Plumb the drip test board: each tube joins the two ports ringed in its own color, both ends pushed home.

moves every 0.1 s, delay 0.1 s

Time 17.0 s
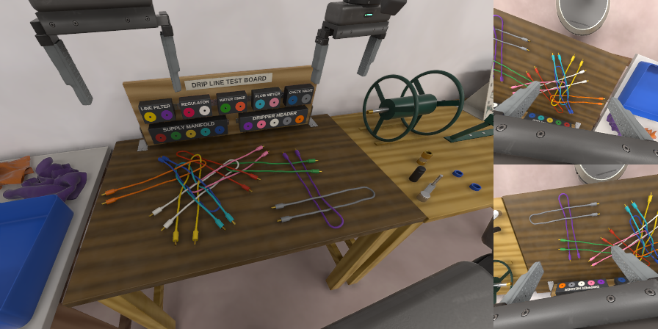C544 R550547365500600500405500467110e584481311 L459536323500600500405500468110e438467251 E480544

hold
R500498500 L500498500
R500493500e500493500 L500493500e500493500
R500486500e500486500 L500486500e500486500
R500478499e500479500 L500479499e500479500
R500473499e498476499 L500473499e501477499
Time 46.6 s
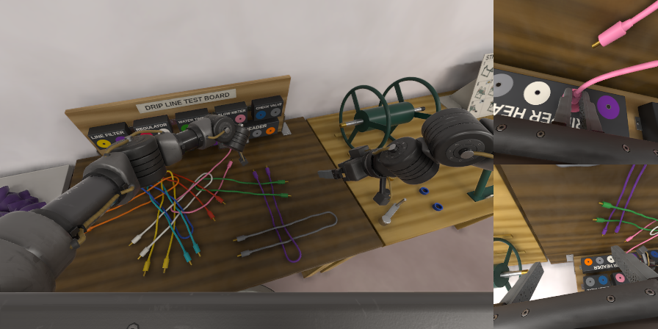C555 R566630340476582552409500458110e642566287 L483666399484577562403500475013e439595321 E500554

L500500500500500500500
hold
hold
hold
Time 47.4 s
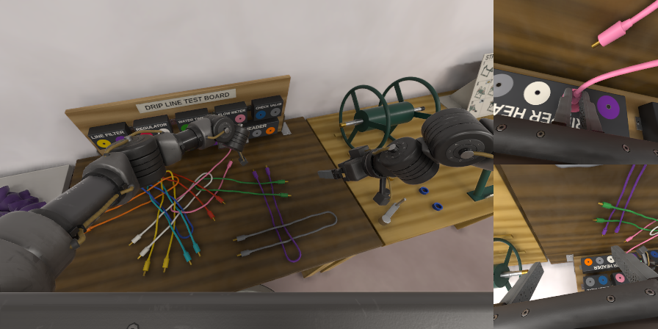C555 R566630340476582552409500458110e642566286 L483666398484577562403500475026e439595320 E500554

hold
hold
L501497497
L503490491500501500500
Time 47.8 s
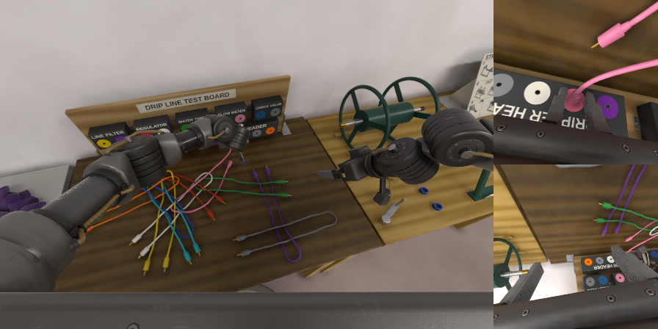C555 R566630340476582552409500458110e642566286 L483666398484577562403500475028e439595320 E500554

L505482483500504500500
L507478474500511500500
L508479469500517500500
L507483469500520500500e466500498
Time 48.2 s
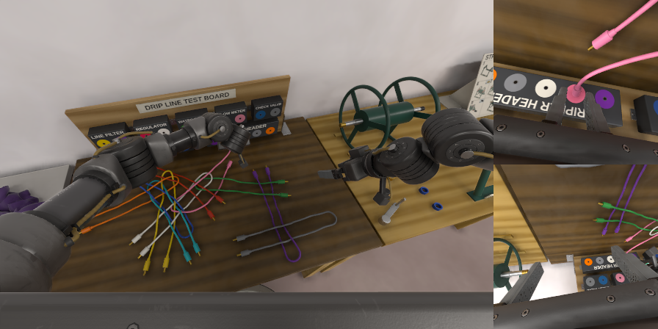C555 R566630340476582552409500458110e642566287 L486659391490577563401500484028e433596320 E500554

L505488471499520500500e467497498
L499494473498521500500e466495497
L493500474496520500500
L485506476494520501500
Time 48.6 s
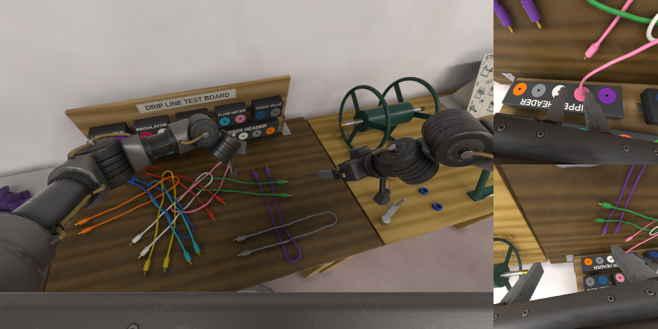C555 R566630340476582552409500458110e642566286 L487655380507578563401500511028e420595319 E500554

L482512481494518501500
L486521490496513501500
L493526498497508500500
L499523503
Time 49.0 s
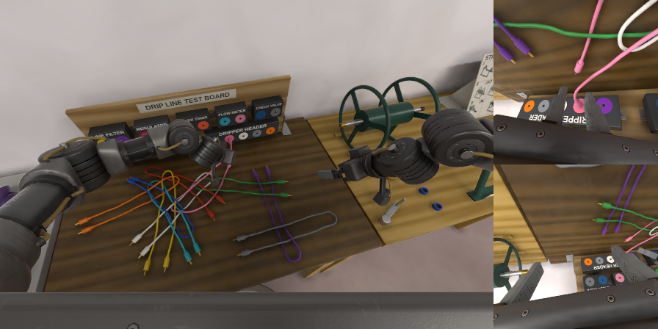C555 R567630340476582552409500458110e643566287 L482660374518581555405500531028e408595317 E500554

L501515504
L501507502
hold
hold
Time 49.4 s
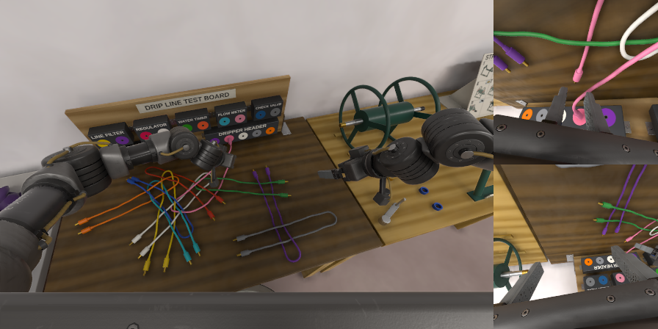C555 R566630340476582552409500458110e642566286 L481666375519582554405501533028e408597315 E500554

hold
L501511504500501501500
L503522508500502501500e508504500
L503530509500503500500e511507499
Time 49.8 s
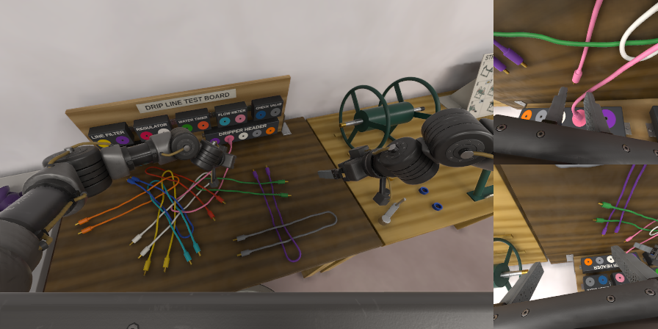C555 R566630340476582552409500458110e642566287 L482670376519582554406500534028e409598315 E500554

L503528507e510508498
L501523504e508508498
L500517502
L499512499
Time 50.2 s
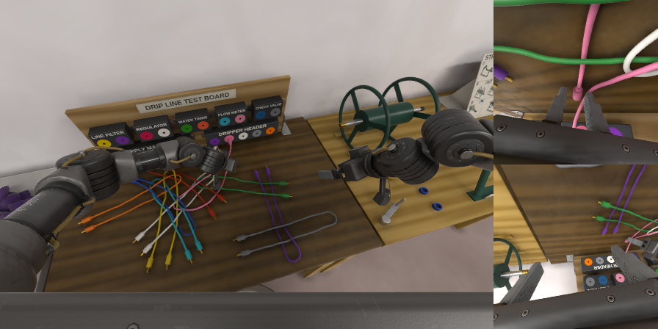C555 R566630340476582552409500458110e642566287 L483677379521582554406500535028e412600315 E500554

L499509498499500501472
L498507497
hold
L499507496498500500500
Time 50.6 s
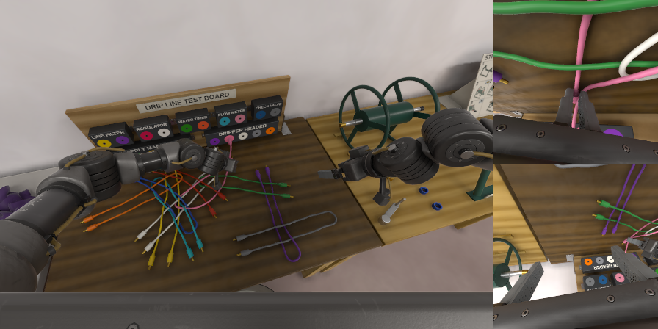C554 R566629340476582552409500458110e642566287 L483678380520581555406499535000e413600315 E500554

hold
hold
L499508498
hold
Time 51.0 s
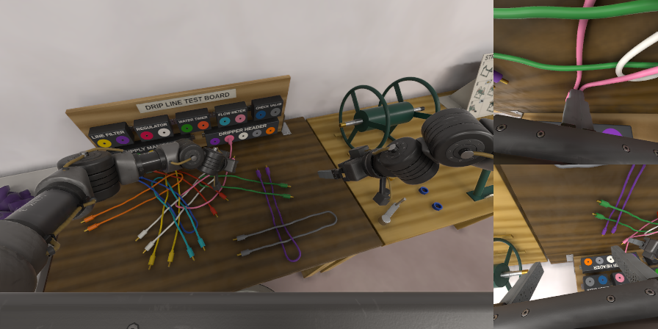C554 R566629340476582552409500458110e642566287 L483678379521581555406500535000e412600315 E500554

hold
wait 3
L500501501500500500500
hold
hold
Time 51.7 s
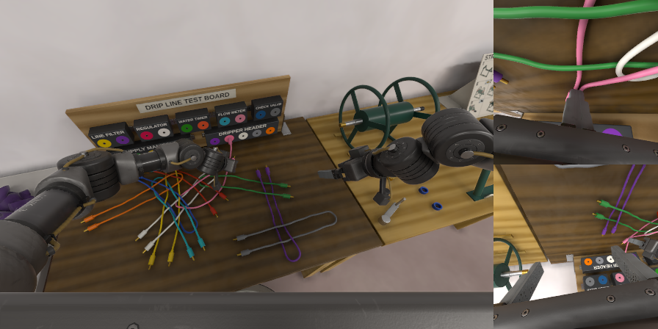C555 R566629340476582552409500458110e642566287 L483677380521580556406500535000e412600315 E500554

hold
hold
L500500500500500500500
hold
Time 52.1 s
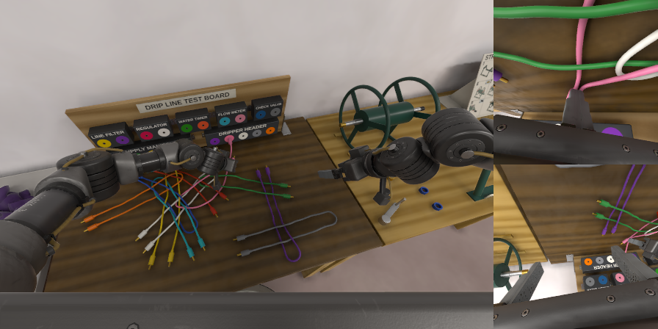C555 R566629340476582552409500458110e642566287 L483677380521580556406500535000e412600315 E500554

hold
hold
L500500500500500500500
hold
